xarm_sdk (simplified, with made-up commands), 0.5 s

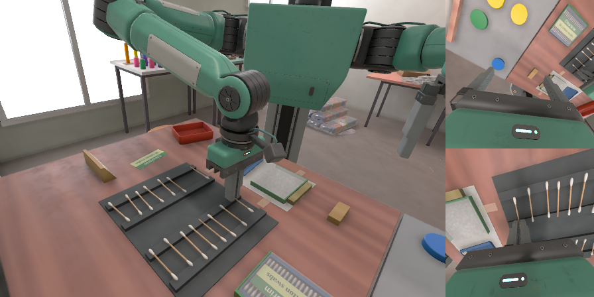R 573 -40 33, 0 0 -100, 90 -44 0, 4. L 598 258 212, 0 0 -100, 0 -100 0, 110. Camera 946 56 351, -83 -28 -49, -35 94 6
right.set_servo_cartesian([572.6, -40.4, 32.6, 179.7, 0.1, 63.6])
right.set_gripper_position(31)
left.set_servo_cartesian([598.0, 258.4, 211.8, 180.0, 0.1, 0.0])
left.set_gripper_position(850)

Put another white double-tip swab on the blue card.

right.set_servo_cartesian([485.9, -58.3, 52.0, 179.9, 1.7, 69.7])
right.set_gripper_position(46)
left.set_servo_cartesian([597.7, 258.4, 212.1, 180.0, 0.0, 0.0])
